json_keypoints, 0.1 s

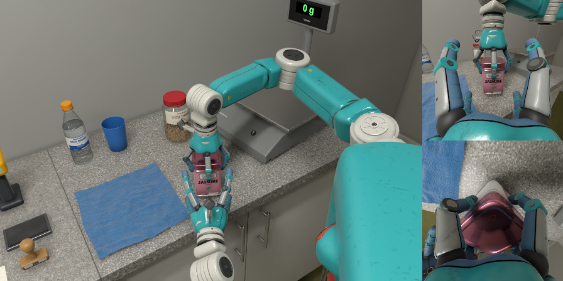R 444 -299 88, 1 0 -100, -95 -31 -1, 67, tips 0 -41 123, 42 0 123, 0 40 123, -39 0 123. L 412 -180 133, 27 -95 16, -72 -9 69, 126, tips 0 73 123, 73 0 123, 0 -73 123, -73 0 123. Camera 245 425 750, 20 -77 -60, -97 -23 -3
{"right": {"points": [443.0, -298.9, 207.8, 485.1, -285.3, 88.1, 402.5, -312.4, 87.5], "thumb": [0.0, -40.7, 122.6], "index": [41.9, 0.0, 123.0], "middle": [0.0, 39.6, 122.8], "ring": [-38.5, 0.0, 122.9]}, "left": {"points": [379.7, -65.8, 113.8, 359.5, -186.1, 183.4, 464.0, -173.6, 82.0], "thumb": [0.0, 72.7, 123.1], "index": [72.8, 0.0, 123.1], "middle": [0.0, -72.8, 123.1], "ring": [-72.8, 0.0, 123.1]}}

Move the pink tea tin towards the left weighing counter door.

{"right": {"points": [441.7, -294.1, 198.4, 476.8, -282.6, 78.7, 407.8, -303.2, 78.1], "thumb": [0.0, -12.7, 113.6], "index": [1.8, 1.0, 107.0], "middle": [0.0, 0.6, 105.8], "ring": [0.5, 1.0, 105.9]}, "left": {"points": [379.4, -65.9, 113.7, 359.2, -186.2, 183.3, 463.7, -173.7, 81.9]}}
